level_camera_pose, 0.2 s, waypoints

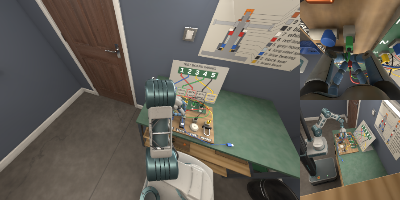R 227 626 373, 57 80 -20, 76 -43 48, 19, tips 0 -17 156, 13 0 154, 0 20 156, -21 0 156. Base. Head 20 52. Camera 706, 0 79 61, 100 0 0
R557657343557580480576457548019t500500500i500500500m500500500r500500500 B500500500 E500500

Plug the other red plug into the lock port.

R558657342559578479575456549004t500500499m500495498r504500498 E498499
